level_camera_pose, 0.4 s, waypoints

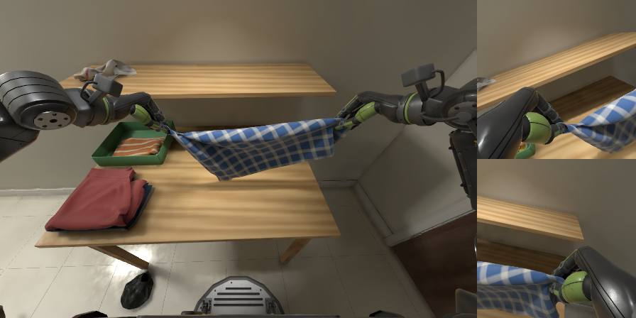R 272 251 371, -45 86 24, 13 -21 97, 0, tips 13 41 125, 20 53 126, 4 53 126, -12 47 121, -28 49 109. L -204 255 367, 38 89 23, -1 25 -97, 0, tips 15 -41 125, 17 -51 126, 4 -46 125, -13 -47 122, -27 -49 110. Base. Head 0 46. Camera 604, 0 72 69, 100 0 0
R568563343455586524513479597000t500500500i500500500m500500500r500500500l500500500 L449564342538589523499525403000t500500500i500500500m500500500r500500500l500500500 B500500500 E500500

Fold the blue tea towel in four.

R568562341455586525513479597000t505524490i500484494m500492496l500501500 L449563339538589524499526403000t503476489i502514495m500506497r500499500l500499500 B498500500
